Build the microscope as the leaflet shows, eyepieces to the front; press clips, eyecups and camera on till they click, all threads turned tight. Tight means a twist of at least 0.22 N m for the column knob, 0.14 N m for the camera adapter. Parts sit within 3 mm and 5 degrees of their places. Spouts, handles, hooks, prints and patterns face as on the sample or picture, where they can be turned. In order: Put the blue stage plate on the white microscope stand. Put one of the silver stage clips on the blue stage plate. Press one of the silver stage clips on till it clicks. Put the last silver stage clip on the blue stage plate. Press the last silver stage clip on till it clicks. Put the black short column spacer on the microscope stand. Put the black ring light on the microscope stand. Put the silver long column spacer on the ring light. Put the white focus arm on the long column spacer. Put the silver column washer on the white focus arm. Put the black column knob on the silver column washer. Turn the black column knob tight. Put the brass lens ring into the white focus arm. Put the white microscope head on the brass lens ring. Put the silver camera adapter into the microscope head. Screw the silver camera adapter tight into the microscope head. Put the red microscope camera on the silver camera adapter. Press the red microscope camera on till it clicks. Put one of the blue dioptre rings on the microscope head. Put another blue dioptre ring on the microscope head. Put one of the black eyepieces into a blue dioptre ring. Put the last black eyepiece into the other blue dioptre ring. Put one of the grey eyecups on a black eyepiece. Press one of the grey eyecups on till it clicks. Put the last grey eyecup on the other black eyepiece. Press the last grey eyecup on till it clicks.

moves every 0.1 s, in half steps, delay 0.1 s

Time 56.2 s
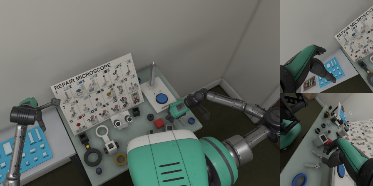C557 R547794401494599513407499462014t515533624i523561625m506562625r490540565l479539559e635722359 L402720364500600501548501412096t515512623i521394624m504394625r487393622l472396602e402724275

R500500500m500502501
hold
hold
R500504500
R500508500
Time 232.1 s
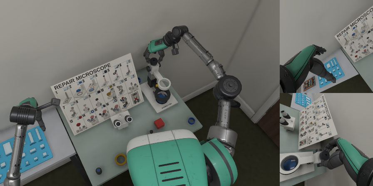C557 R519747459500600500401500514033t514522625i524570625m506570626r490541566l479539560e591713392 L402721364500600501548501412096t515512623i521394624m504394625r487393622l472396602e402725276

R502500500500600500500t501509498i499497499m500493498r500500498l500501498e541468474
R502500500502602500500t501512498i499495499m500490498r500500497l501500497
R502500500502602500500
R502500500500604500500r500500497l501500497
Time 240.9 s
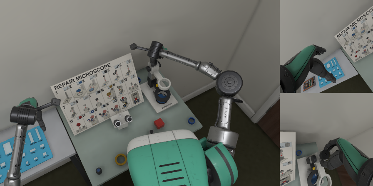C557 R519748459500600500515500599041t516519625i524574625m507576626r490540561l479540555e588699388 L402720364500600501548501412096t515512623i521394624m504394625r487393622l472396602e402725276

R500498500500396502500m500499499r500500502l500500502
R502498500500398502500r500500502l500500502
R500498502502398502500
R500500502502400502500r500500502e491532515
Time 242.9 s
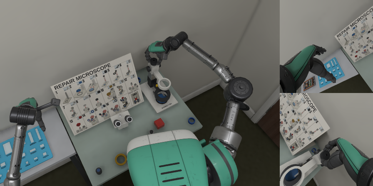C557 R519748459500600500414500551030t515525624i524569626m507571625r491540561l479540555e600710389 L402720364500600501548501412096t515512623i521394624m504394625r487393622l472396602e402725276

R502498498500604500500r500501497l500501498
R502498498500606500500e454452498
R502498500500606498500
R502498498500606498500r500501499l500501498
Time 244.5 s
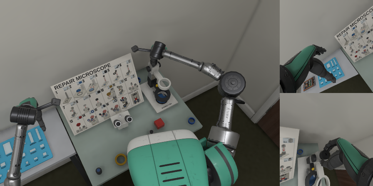C557 R519748459500600500504500600039t516521624i524574626m507575625r490541557l478541552e591701388 L402720364500600501548501412096t515512623i521394624m504394625r487393622l472396602e402725276

R502498500500396502500i499500500r500499505e543532495
R502498500500398502500r500500503l501498503
R500496500500400502500r500500502l501499503
R500500502500400502500r500500502
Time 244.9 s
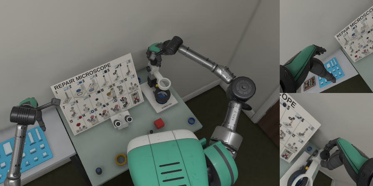C557 R519747458501600500434501575041t515519625i524574626m507575625r490540562l479539555e600708388 L402720364500600501548501412096t515512623i521394624m504394625r487393622l472396602e402725276

R500500502500398502500r500500502l500500502
R500500502500404502500t500504500i500496500m500496500r500500503l500500502
R498500500502432502500t500505500i500495500m500495500
Rt500505500i500495500m500495500
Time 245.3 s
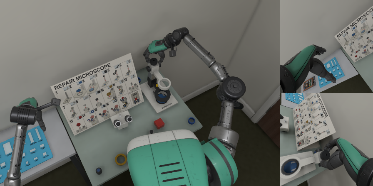C557 R519748459500600500401500512039t515520625i523574626m507574625r490540564l479539559e591715393 L402720364500600501548501412096t515512623i521394624m504394625r487393622l472396602e402725276

R502498498500520500500t499500500i500495500m500495500e524488490
R502498500500560498500t500502500i500499500m500499500
R504498499500586500500t501508498i500497499m499497499r500500499l500501499
R502500498500598500500t501513497i499494498m499494497r500500497l501500497
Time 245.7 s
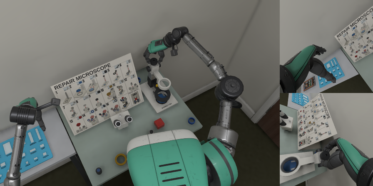C557 R519748459500600500402500519034t515522625i524570626m507571626r490540566l479539559e593713392 L402720364500600501548501412096t515512623i521394624m504394625r487393622l472396602e402725276

R502500500500600500500t501514497i499493498m499491497e532468477
R502498500502600500500i499491498m500490497r500500497l501500497
R502498500502604500500r500500497l501500497
R502498500502606500500
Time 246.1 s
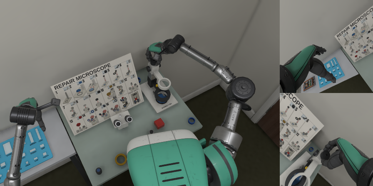C557 R518748459500600499439500579030t515525624i524569625m506572626r490540563l479539556e600707388 L402721364500600501548501412096t515512623i521394624m504394625r487393622l472396602e402725276

R502498500500606498500r500500497l500500498e440458504
R502498498500606498500t501510498i499493499l500500498
R504498499500606498500t501512497i498492498r499501497e409470509
R504498499500606498500t500509498i499494499m499493498r500500498
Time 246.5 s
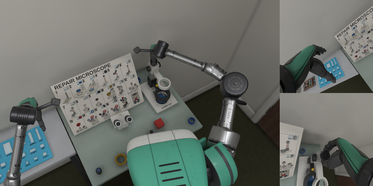C557 R518748459499600499511501599030t515525624i524569625m507572626r491540559l479539554e589700388 L402721364500600501548501412096t515512623i521394624m504394625r487393622l472396602e402725276

R503498496500598498500t500503499i500498499m500498499r500500501
R503498496500584498500t499500500i500501500m500501500l500500501e408502503
R503498496500548498500t500499500i500502500m500502500
R500498498500512498500t501499500i499502500m500503500
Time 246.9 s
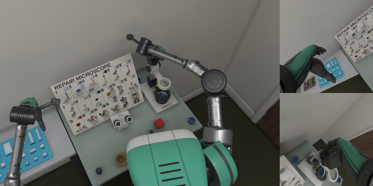C557 R518748459499600500573501568032t514523624i525570625m507571625r491540559l479539553e570698390 L402721364500600501548501412096t515512623i521394624m504394625r487393622l472396602e402725276

R500500498500494500500t501498500i500502500m500504500
R500500498500490500500t501497500i500503500
R500500500500490500500
R500498500500484500500r500500502l500500502
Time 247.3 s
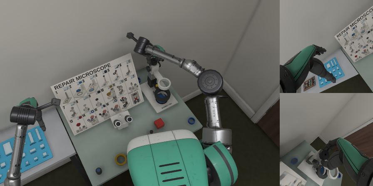C557 R519748458499600500575500566038t515521624i525573626m507575625r491540560l479539554e569698390 L402720364500600501548501412096t515512623i521394624m504394625r487393622l472396602e402725276

R500498500500452500500i499501500r500500503
R502498500500416500500t500499500i499500500m500499500r500500504
R504500499500398500500r499501503l500500502e601508492
R502500498500396500500r500500502
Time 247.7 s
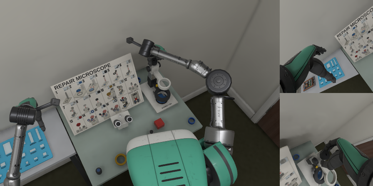C557 R518748459500600500548500588041t515519624i524575626m507576625r491540562l479539556e579698389 L402721364500600501548501412096t515512623i521394624m504394625r487393622l472396602e402725276

R500500498500396500500r500500502l500500502e585528490
R500500500500394502500
R500498500500396502500l500500502
R504500501500398502500r500500501e530534501
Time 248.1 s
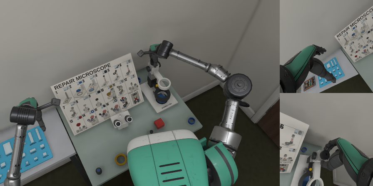C557 R519748458500600500473500596041t515519624i524575626m507575625r490540565l478539558e597703388 L402720364500600501548501412096t515512623i521394624m504394625r487393622l472396602e402725276

R502498500500400502500
R500498502500400502500
R502500502500398500500
R500500502500398502500t500501500i500498500m500498500
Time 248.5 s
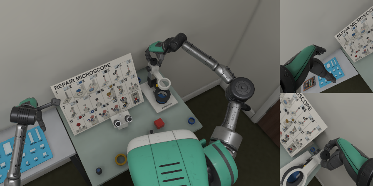C557 R519747459501600500415500553041t515519624i524575626m507575625r490540566l478539559e599711389 L402720364500600501548501412096t515512623i521394624m504394625r487393622l472396602e402725276

R498500500500420502500t500505500i500494500m500495500
R498500498500452502500m500495500
R500498498500478500500t500504500i500494500m500495500
Rt500499500i500494500m500499500
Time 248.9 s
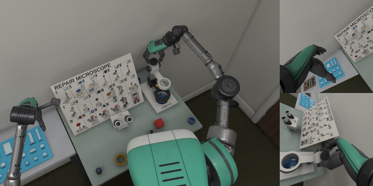C557 R519748459499600500400499499034t515522624i524570626m507571626r490540566l478539559e588715394 L402721364500600501548501412096t515512623i521394624m504394625r487393622l472396602e402725276

Rt500504499i500497499m500497499
R502500500t500510498i499496498m499495498r500500497l501501498
R502500500500502500500t501515497i499494498m499493497
R502498500500524500500l501501497e530490489
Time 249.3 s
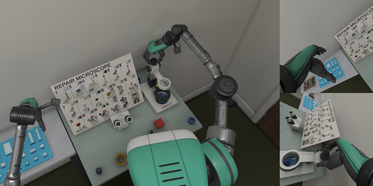C557 R519748459500600500400500496031t515523624i524569625m506570625r490540565l479539558e586715394 L402720364500600501548501412096t515512623i521394624m504394625r487393622l472396602e402725276

R502498500500554500500i499493499m500493498r500500497
R502498500500578500500l500500498
R502498500502592500500m500492498r500500497l500500498
R502498500502580500500r500500497l500500498e538474478
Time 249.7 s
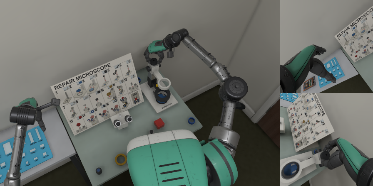C557 R519748459500600499407500537030t515524624i524568626m506571625r490540561l479540555e595713391 L402720364500600501548501412096t515512623i521394624m504394625r487393622l472396602e402725276

R502498500502556502500
R502498500500540500500i499492498r500501497l500501498
R502498500500534500500
R502498500500534500500
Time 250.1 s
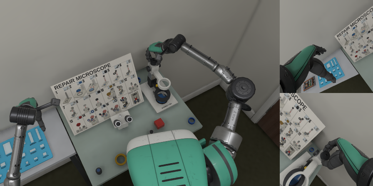C557 R518748459499600500429500570030t514524624i524568626m507571626r491541558l479541553e601709388 L402721364500600501548501412096t515512623i521394624m504394625r487393622l472396602e402725276

R504498501500534500500t504513497i498493498m499491497r499501498l500501498
R504498501500534498500
R502498498500490500500
hold
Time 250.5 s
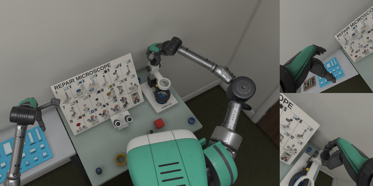C557 R518748459500600500445500584030t514524624i524568625m506571626r490542556l478542551e600707387 L402721364500600501548501412096t515512623i521394624m504394625r487393622l472396602e402725276

hold
R500498498
hold
R500498498500494498500t500507499i500495499m500496499r500501500
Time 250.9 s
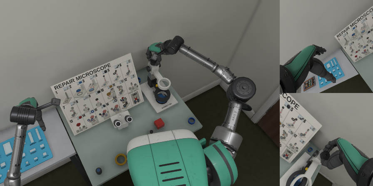C557 R518748459499600500437499578030t516524624i523569625m506570625r490542556l478542551e601708388 L402721364500600501548501412096t515512623i521394624m504394625r487393622l472396602e402725276

R502498500500484498500t500501500i500499500m500499500r500501500
R502498500500464498500t500499500i500501500m500501500r500499500
R502498498500432498500t499499500i500502500m500502500r500499500
R502500500500408500500t499498500i500502500m500503500e466520521
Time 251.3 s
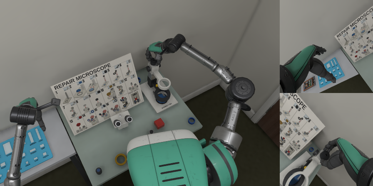C557 R519747459500600500423500564033t517523624i524571626m506571626r490542556l478542551e600709388 L402720364500600501548501412096t515512623i521394624m504394625r487393622l472396602e402725276

R500500502500398500500t499498500i500502500m500503500
R498498500500412502500t498505500i500494500m501499500r500499510l501497509
R498500498500440502500t499505500m501499500
R500500500500468500500t499500500i500493500
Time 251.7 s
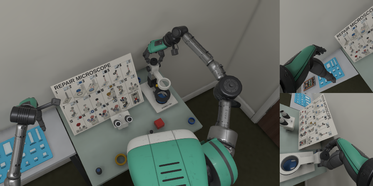C557 R519748459500600500400500504034t516522625i524570626m506573626r490540561l479540555e590714393 L402721364500600501548501412096t515512623i521394624m504394625r487393622l472396602e402725276

Rt499506499i499497499m500497499
Rt500518495i499492497m499492497r500500499l500501499
Rt501529491i498487496m499487496r500500497l500500497
Rt502530490i498486496l501500497
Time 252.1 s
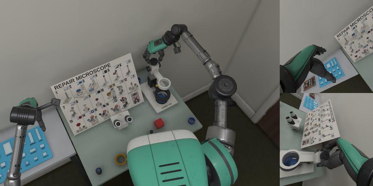C557 R519748459500600500400500495030t516524624i524568625m506570625r490540565l479539559e585715394 L402720364500600501548501412096t515512623i521394624m504394625r487393622l472396602e402725276

R500498500502504500500t502531489i498484495m500487496r500500497l501500497
R500498500502512500500r500500497
R500498500500522500500l500500498
R500498500500530500500r500500497l500500498
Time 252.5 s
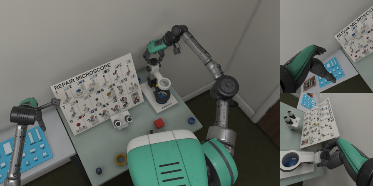C557 R519748459500600500400500500029t515525624i525567625m507570625r490540561l479539555e587715394 L402720364500600501548501412096t515512623i521394624m504394625r487393622l472396602e402725276

R500498500500536500500e534490489
R500498502500538500500t505530489r500501497l500501498
R500498502500538500500
R500498502502538500500
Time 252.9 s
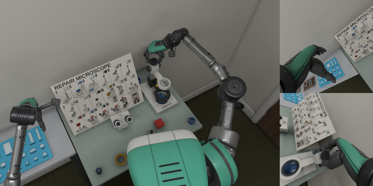C557 R519748459500600500403500526029t512525624i525567625m507571625r490541558l479540553e594713392 L402720364500600501548501412096t515512623i521394624m504394625r487393622l472396602e402725276

R500498502502534500500t508530489r500501498l500501499
R502498502500524502500
R502498502500518500500
R502498502500514500500t509530489m499486494r499501499l500501499e503488496
